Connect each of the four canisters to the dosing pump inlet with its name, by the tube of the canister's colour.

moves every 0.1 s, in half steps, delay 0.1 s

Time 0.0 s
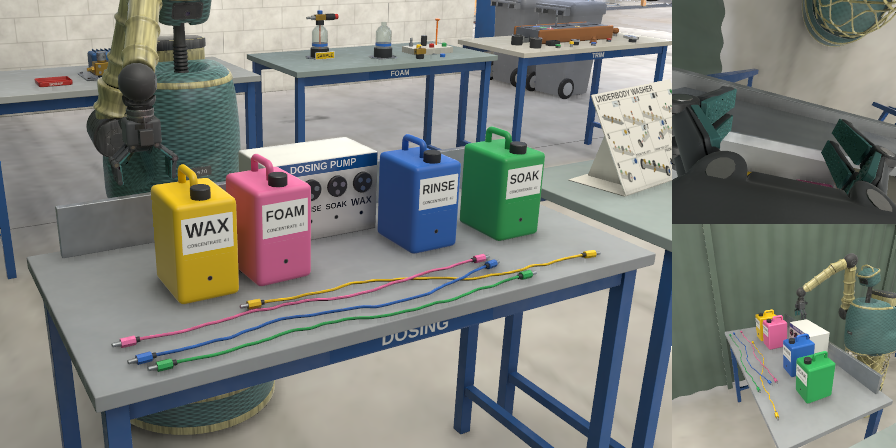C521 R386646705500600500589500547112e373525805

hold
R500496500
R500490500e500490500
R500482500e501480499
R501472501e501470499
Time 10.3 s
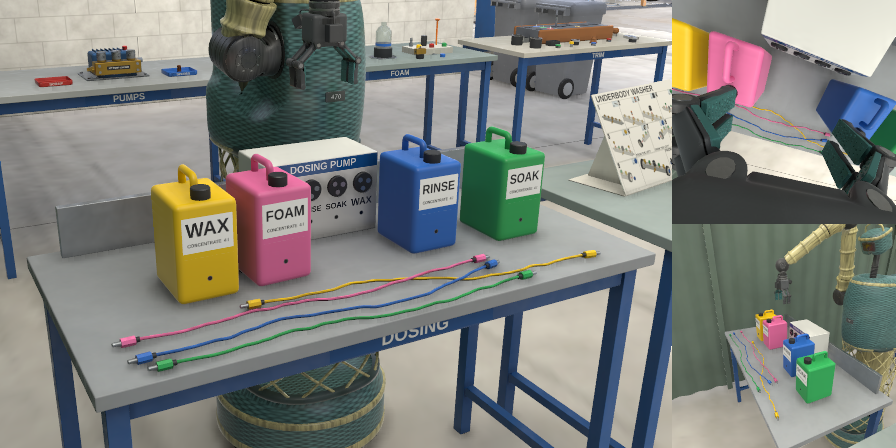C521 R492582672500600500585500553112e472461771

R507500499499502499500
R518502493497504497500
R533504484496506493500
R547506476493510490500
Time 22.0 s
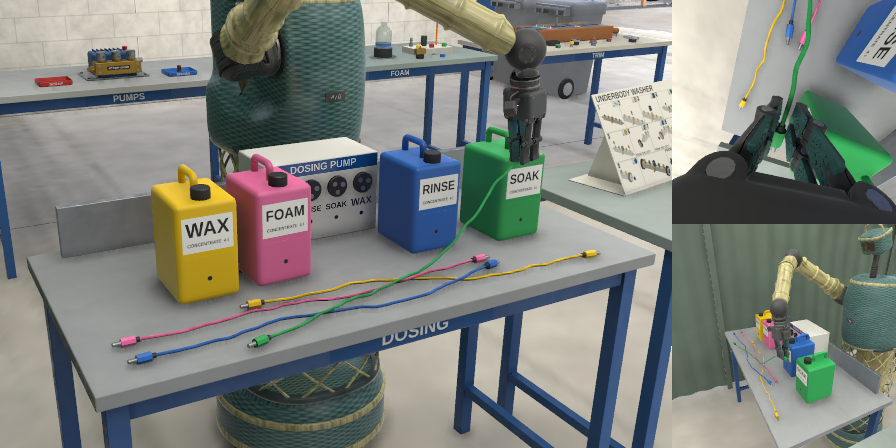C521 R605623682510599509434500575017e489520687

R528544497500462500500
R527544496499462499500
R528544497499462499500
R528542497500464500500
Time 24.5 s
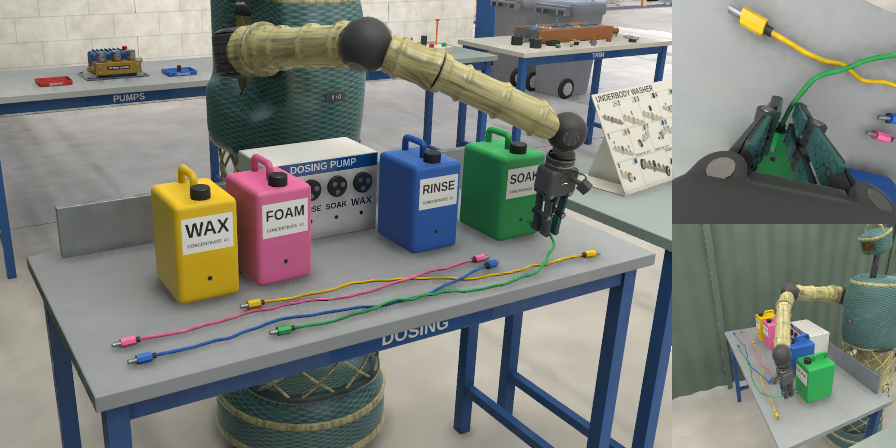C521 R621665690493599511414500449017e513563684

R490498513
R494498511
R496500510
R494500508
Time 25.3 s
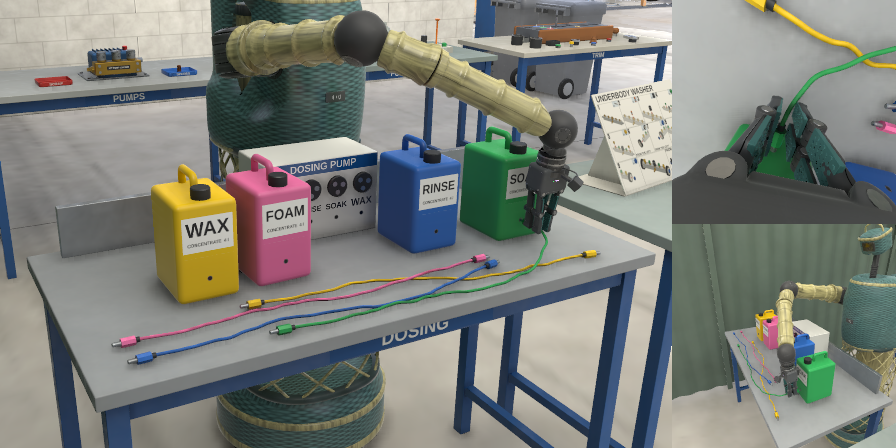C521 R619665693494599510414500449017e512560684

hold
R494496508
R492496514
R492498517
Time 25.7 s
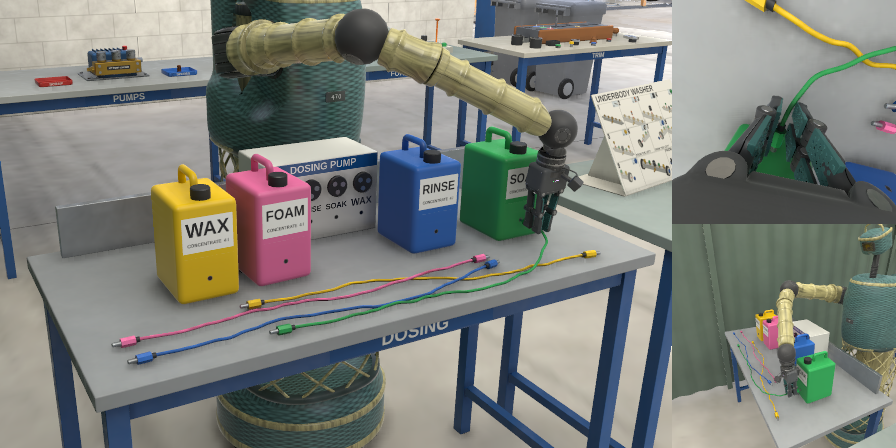C521 R618665694494599510414500449017e511559684

R492498514504498501500
R492500514506498503500
R490500516
R490498518504498504500
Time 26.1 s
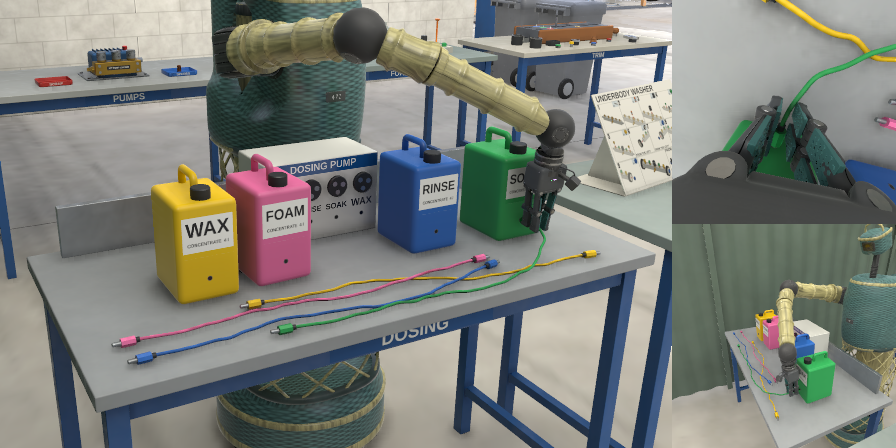C521 R617665695494599511414500449017e511559683

R492498517
R493498516
R494498514
hold
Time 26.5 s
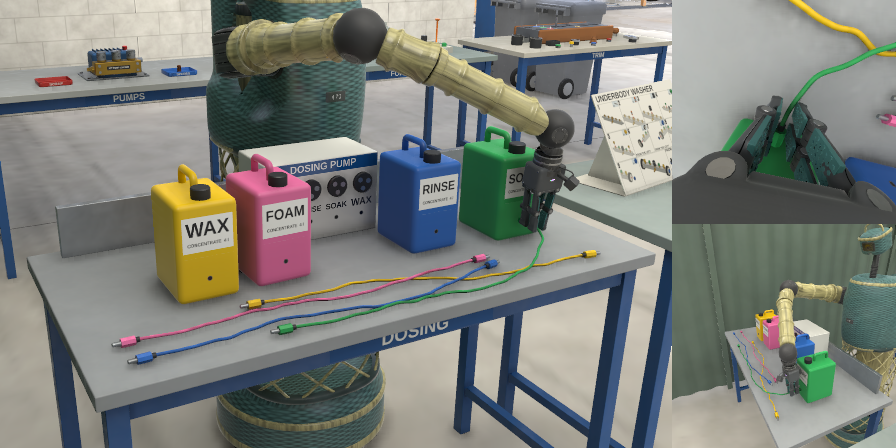C521 R617665696493599512414500449017e511559683

hold
R496498513501498501500
R496498510499498501500
R497496511494500511500
R499496513490500521500
R500498514489498525500
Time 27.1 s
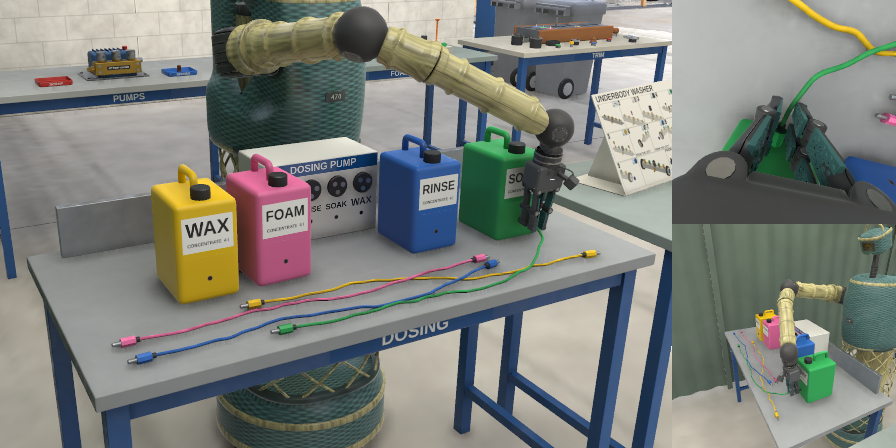C521 R617665696488599508414494449017e515558687

R497498514490500521500
R494498511501500501500
R493498513514500480500
R490498510521500470500
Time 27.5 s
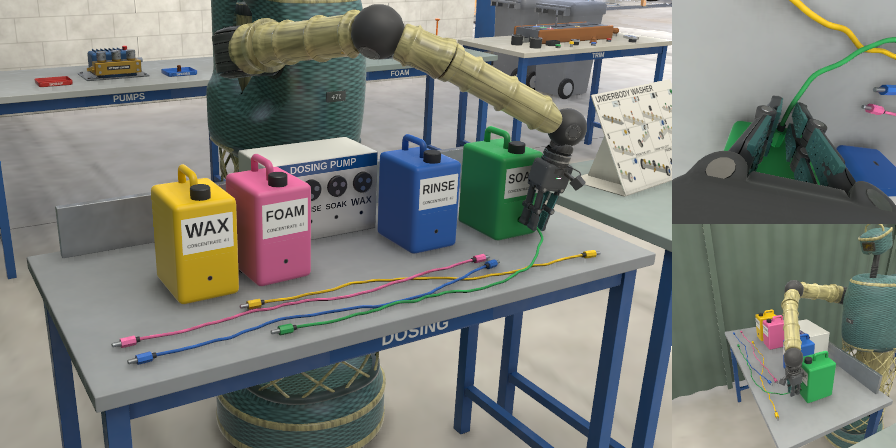C521 R617665697480598503415484449017e519558690

R490500510524498470500
R492500511523496472500
R492500511520498475500
R493498513507500496500
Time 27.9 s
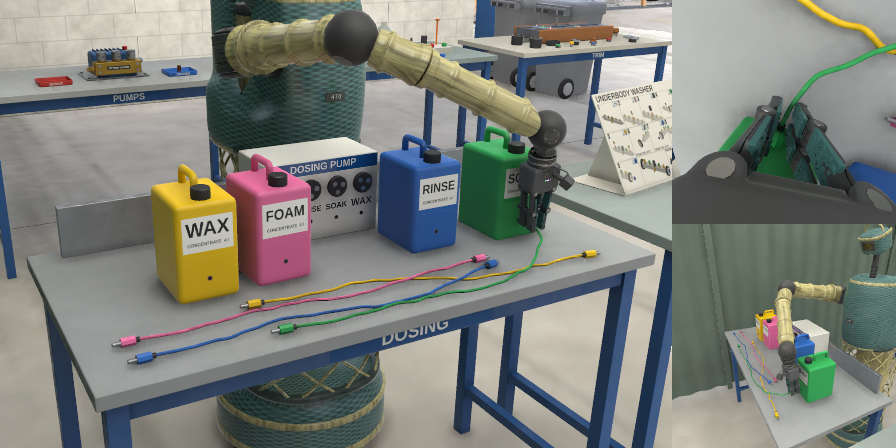C521 R616665697502599517415511449016e504560678

R497498514492498520500
R501498516484496533500
R500498514483498534500
R500498511483500534500
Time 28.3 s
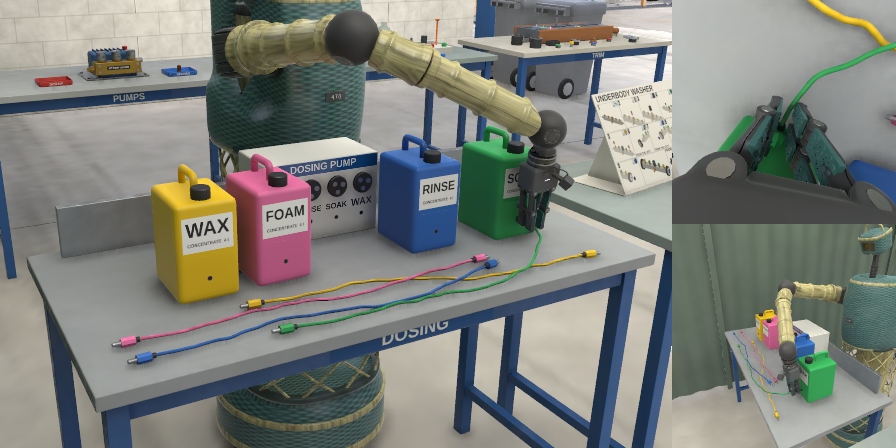C521 R616665698495599514415503448016e509559681

R499498510484502530500
R499496510496500510500
R497496508508500489500
R494496506516500479500
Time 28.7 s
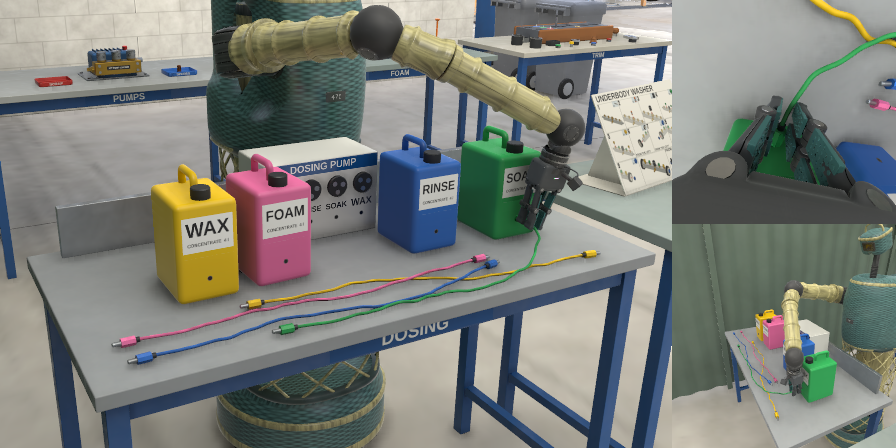C521 R616665699478597504416483449016e519558690

R493498504516500479500
R497498506510498487500
hold
hold
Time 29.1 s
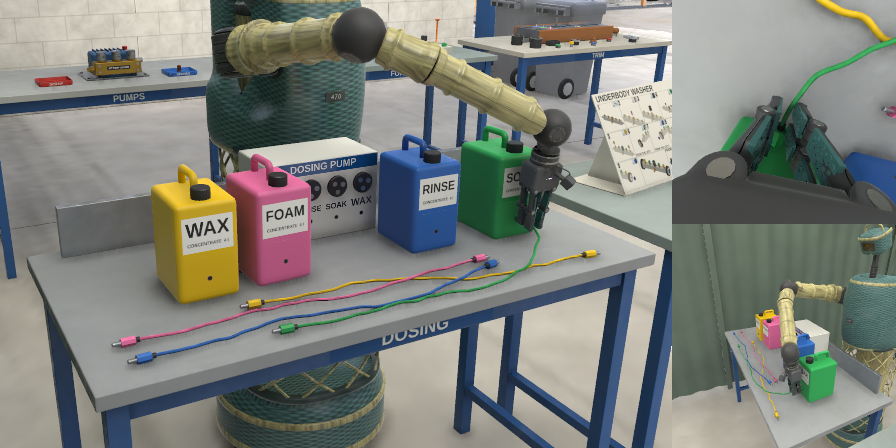C521 R615665699492599513414500449016e510559683

hold
R500496503500500500500
R501496499497500497500
R503496500
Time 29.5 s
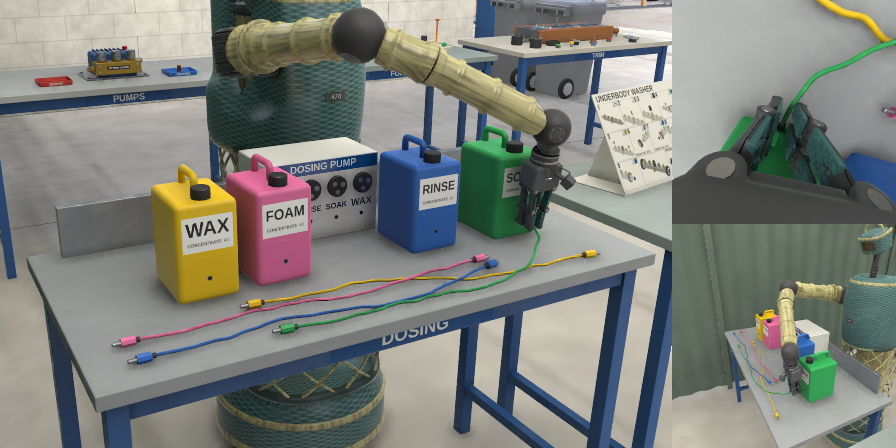C521 R615665699492599512414500448016e510559683

hold
hold
R500500500500500500500
hold
hold
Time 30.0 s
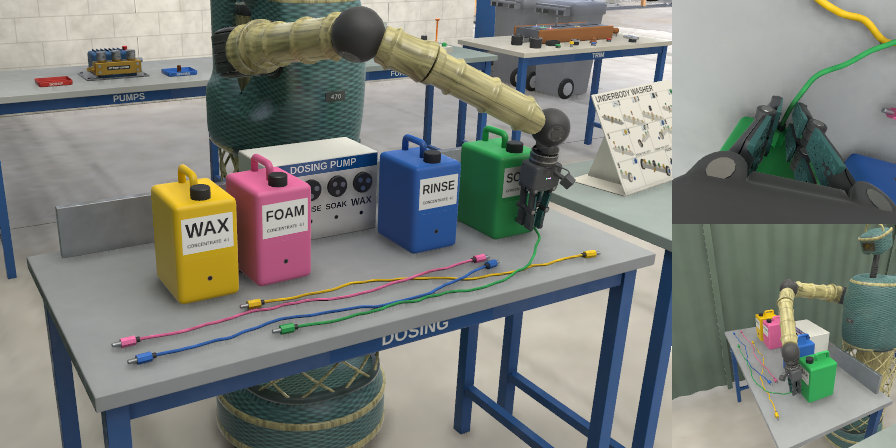C521 R615665699493599512414500448016e510558683

hold
R500500500500500500513
hold
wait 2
R500496500
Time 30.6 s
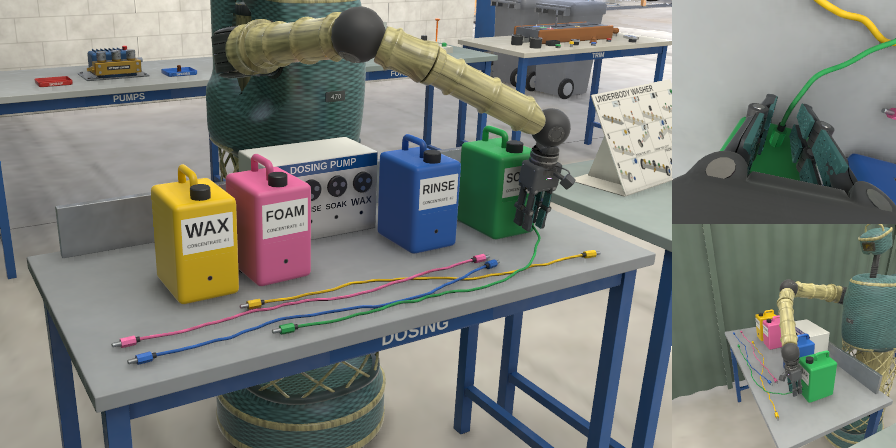C521 R615665699493599512414500448030e510559683

R501488499
R504480496
R506472492499500499500
R499468482499498499527
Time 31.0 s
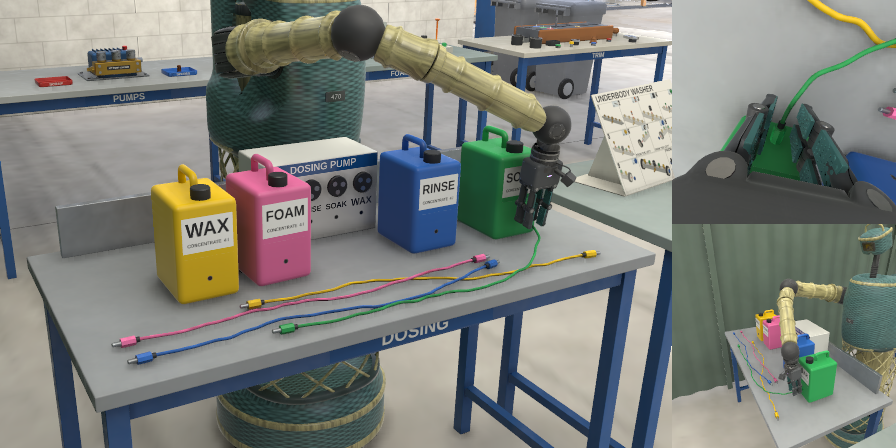C521 R616662698493599512414500448030e510557683

R480470466500492500500
R458476449501484501500
R433488436500478500500
R419498434500476500500
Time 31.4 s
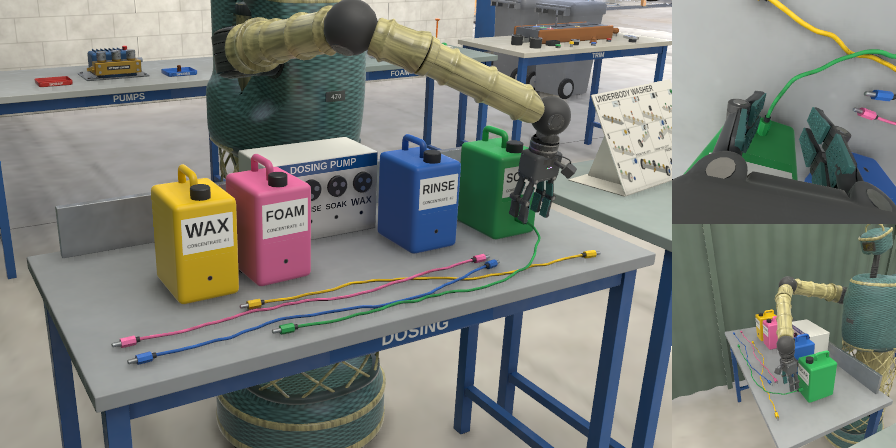C521 R610657689492599511419500441057e501554678

R416500434500474500500
R416500434501474501500
R416500434500474503500
R418502432499474501500
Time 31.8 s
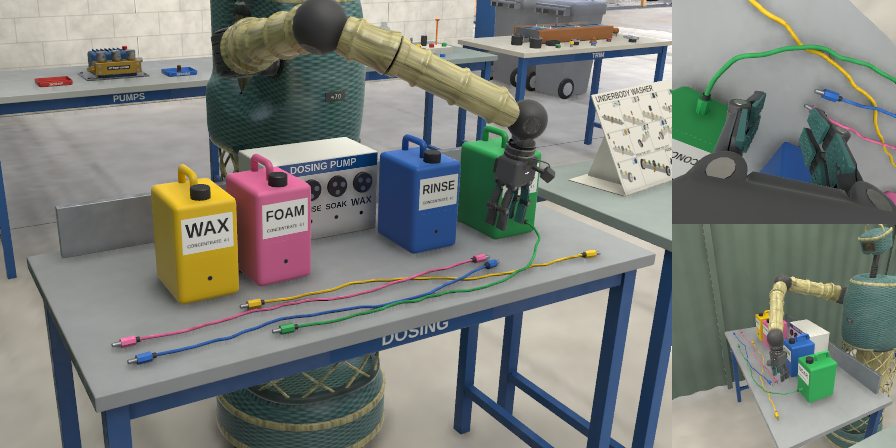C521 R592657674490599509432500427057e484553669

R418502432500474500500
R416500434501474501500
R416500434501474501500
R416500434500474500500
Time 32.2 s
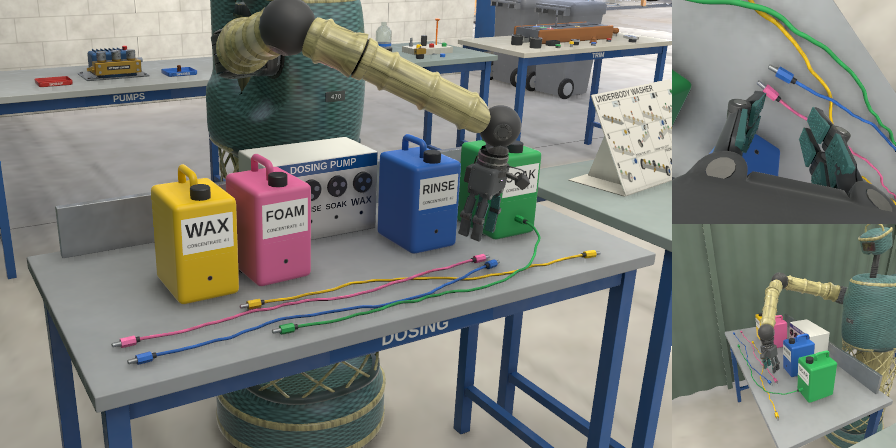C521 R576657661489599507446500416057e472552665

R416500434499474501500
R418500432500474503500
R419500434500474503500
R418500435500476500500
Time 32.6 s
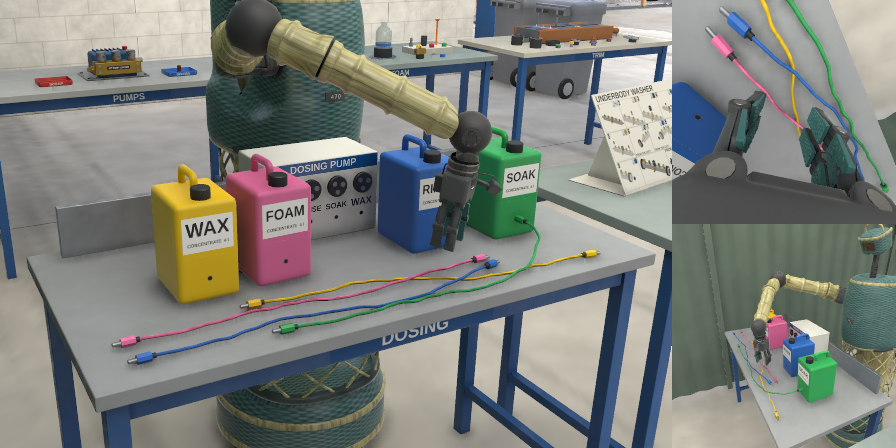C521 R558657646487599505464500407057e456553660

R416500434500474500500
R416500434500474500500
R419502434499474501500
R419502434499474501500
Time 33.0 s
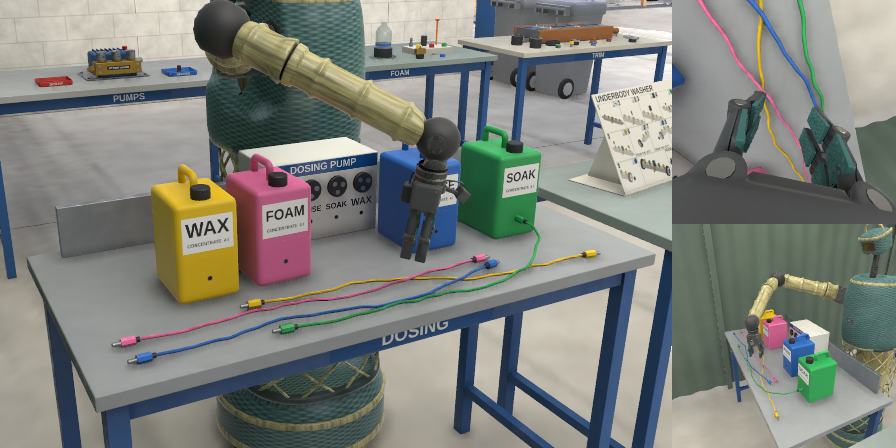C521 R538657629487599502485500401057e436554658

R416500434500474503500
R416500434501476501500
R418500435500476500500
R416500434499474501500
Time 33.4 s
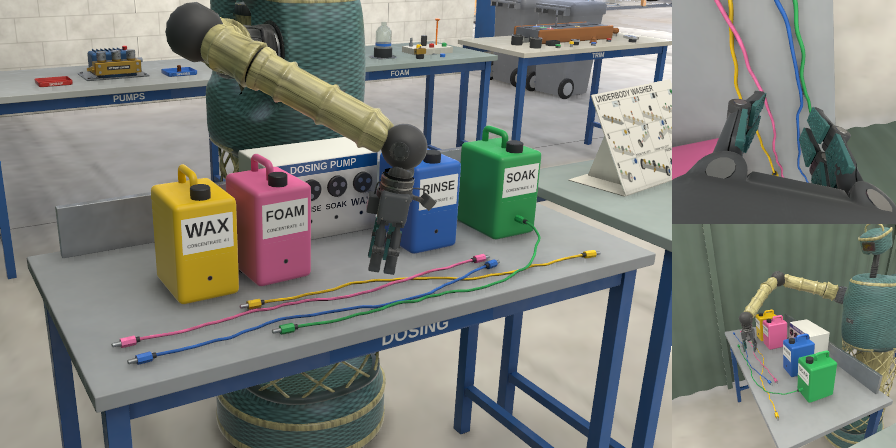C521 R522657616486599500502501400057e426555658

R418500435499474501500
R418500435500474500500
R418500432500474500500
R418502435499474501500
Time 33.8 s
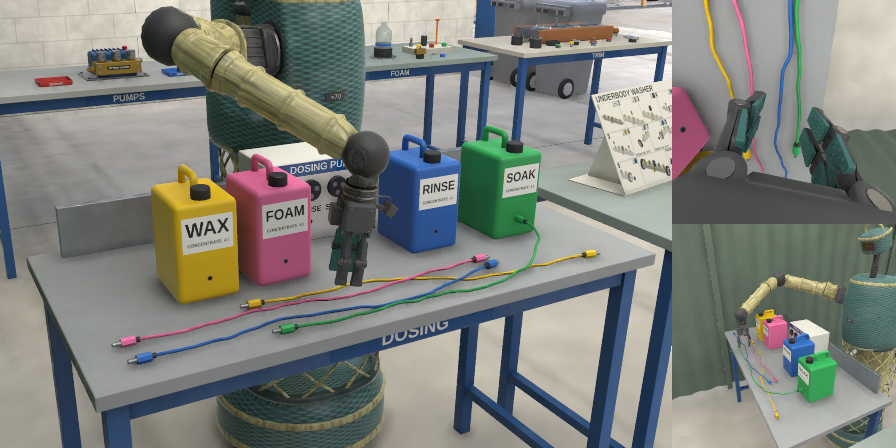C521 R504657601487599497522500402057e414558659

R424508441499476501500
R436516451500478500500
R458528466500480500500
R480532483499484501500
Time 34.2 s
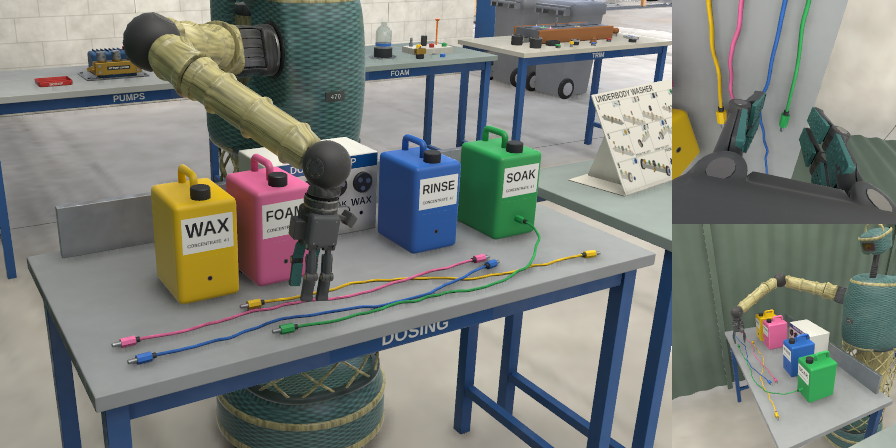C521 R487660587488599495541501409057e405562660

R494518494499490501500
hold
hold
hold
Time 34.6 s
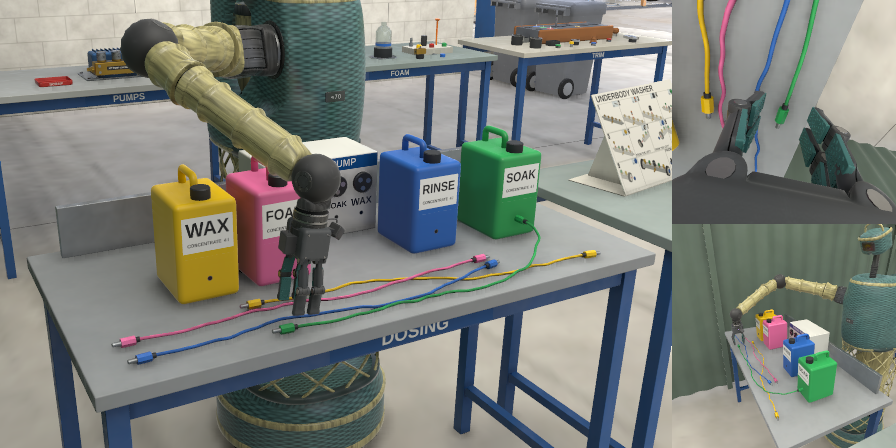C521 R485664585488599494547500412057e405563660

hold
hold
R504500501
R506500503
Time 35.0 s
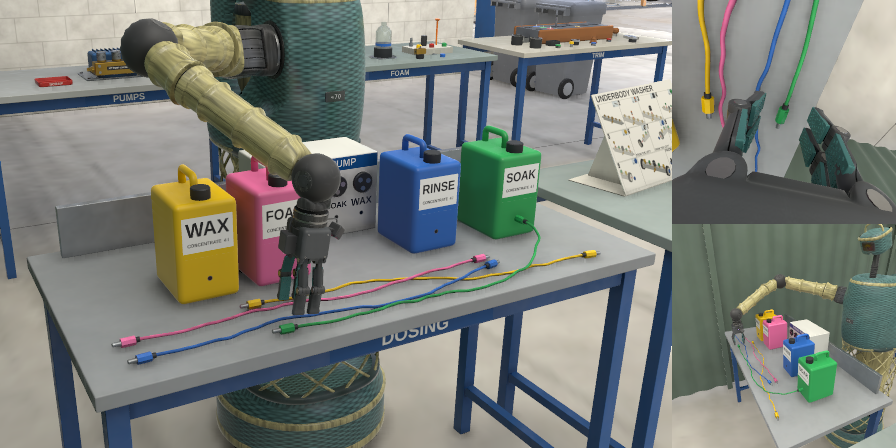C521 R485664585487599494547500412057e405563660

hold
R501498501
hold
R501498501500500500471
R501512501500502500500
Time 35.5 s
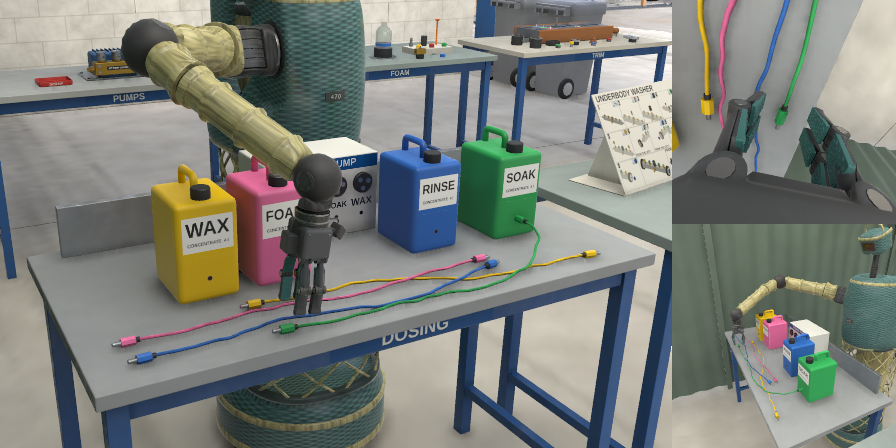C521 R486664585487599494547500412057e405563660

R504530501500504500500
R504536501
R503532500500502500500
R501526501
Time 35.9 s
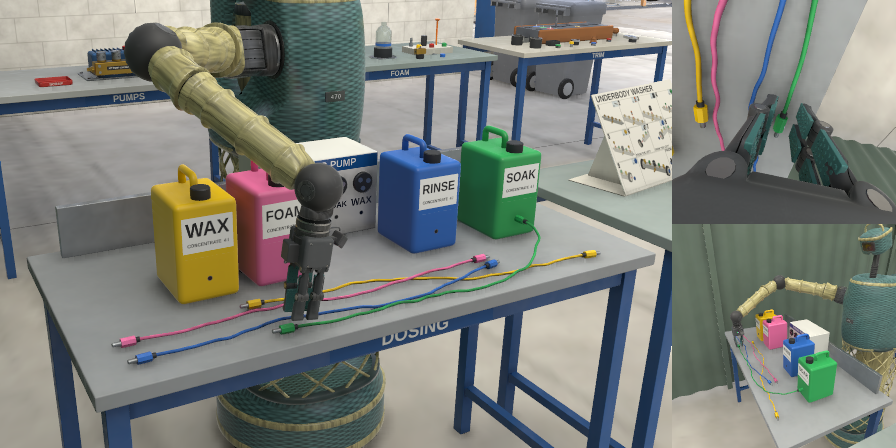C521 R486670585487599494545501411028e407566659

R501522501
R500514500
R500510500499502501496
R500506503
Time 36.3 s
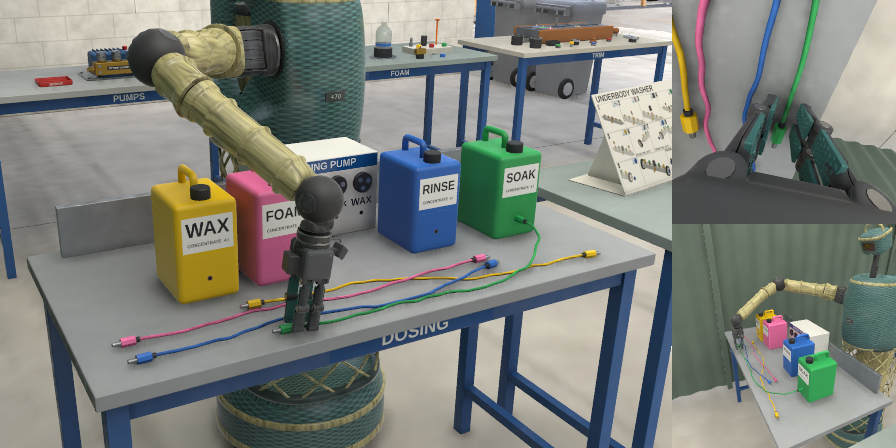C521 R486675585487599494545501410028e409568658

R500506503500500500500
hold
hold
R501504501500500500476
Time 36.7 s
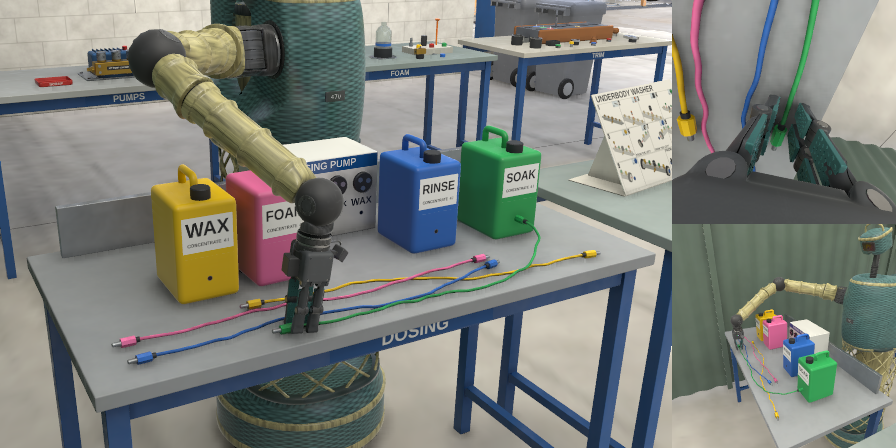C521 R486675585487599494544500410024e408568658

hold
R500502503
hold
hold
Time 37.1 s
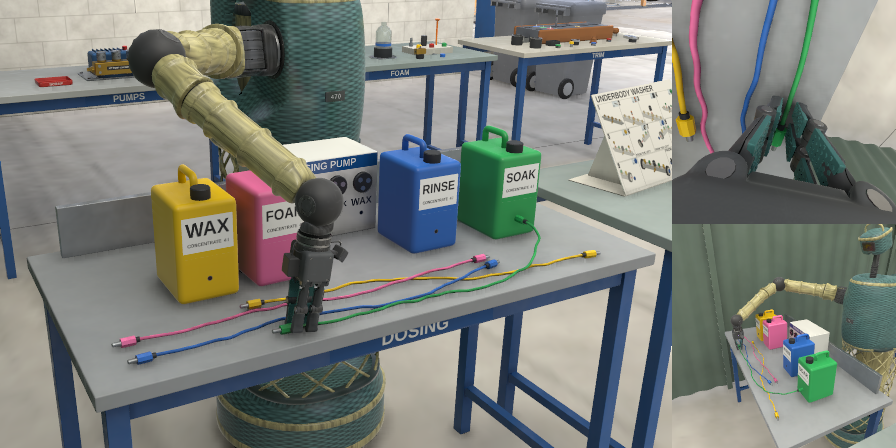C521 R486675585487599494544500410017e408568658

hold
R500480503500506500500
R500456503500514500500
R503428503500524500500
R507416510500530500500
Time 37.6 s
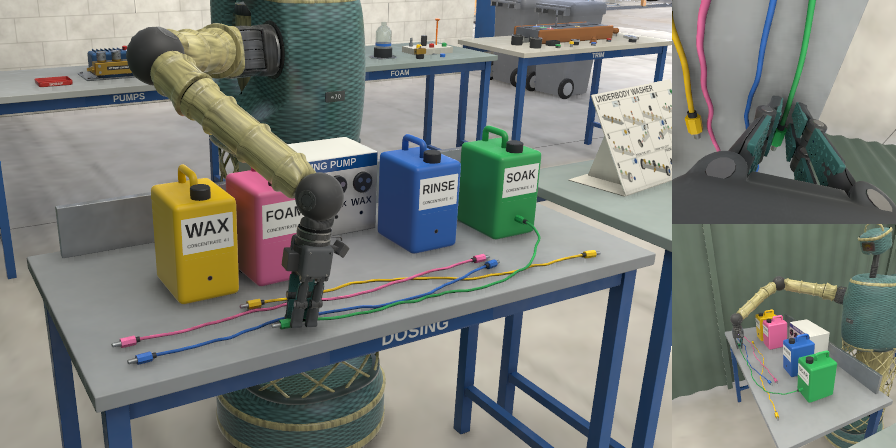C521 R486671586487599494540500408017e407566659

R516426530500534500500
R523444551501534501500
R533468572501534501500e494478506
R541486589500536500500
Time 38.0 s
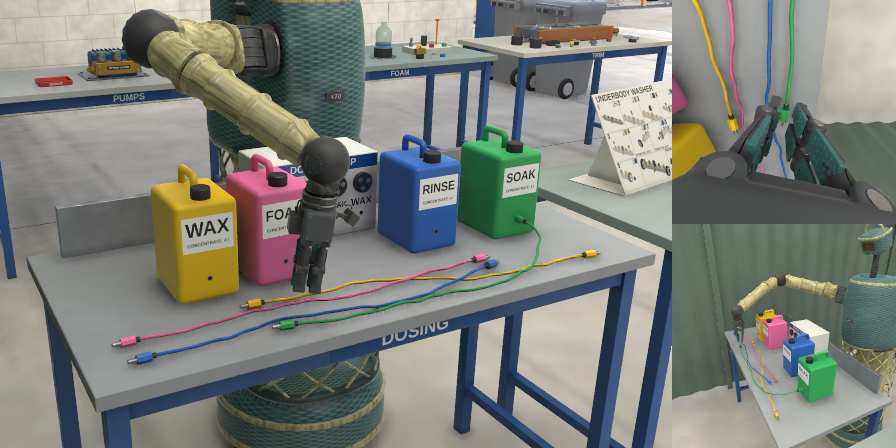C521 R489656592486599497516500401010e406558660

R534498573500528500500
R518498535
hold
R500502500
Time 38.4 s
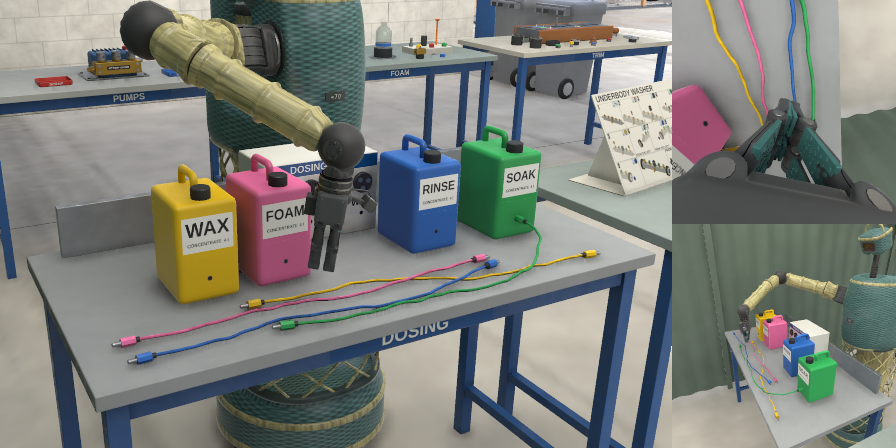C521 R495654606486599499497499400000e405555661

R500500500500500500540
R496504490500494500540
R490510479500488500540
R482522465500480500532
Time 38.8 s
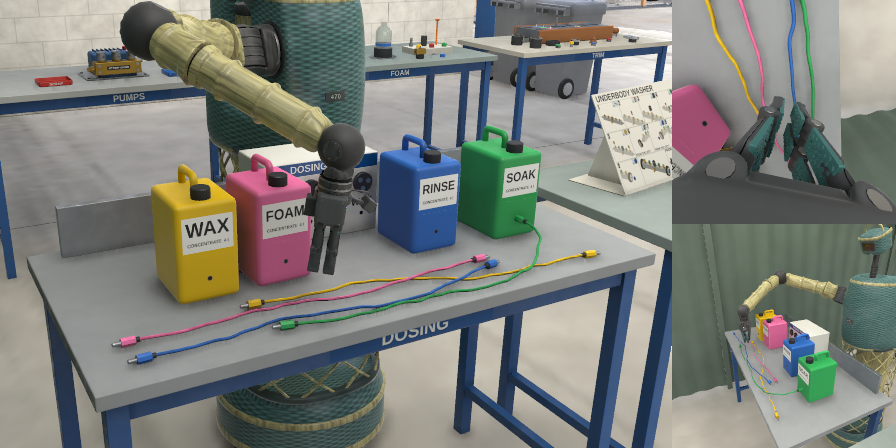C521 R495655605486599500499499400024e405555661

R476528456500474500500
R474530452500474500500
R474528452500474500500
R479522459500476500500
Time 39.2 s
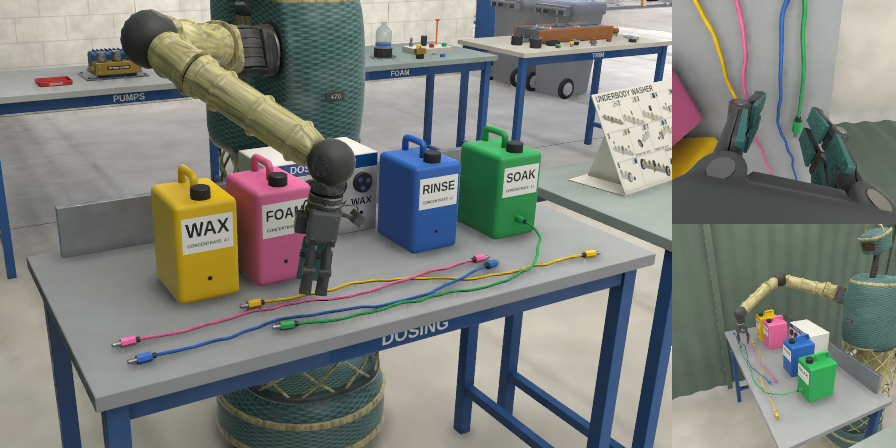C521 R489661594486599498518500402056e405561660

R483518469500480500500
R490510482500488500500
hold
R500498500
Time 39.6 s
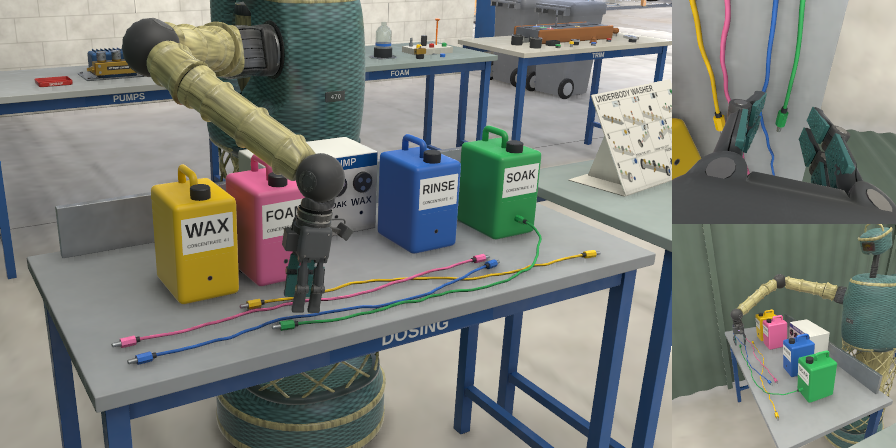C521 R486665588487599497530501405056e406563659

hold
hold
R501500501
R501506501499498501471
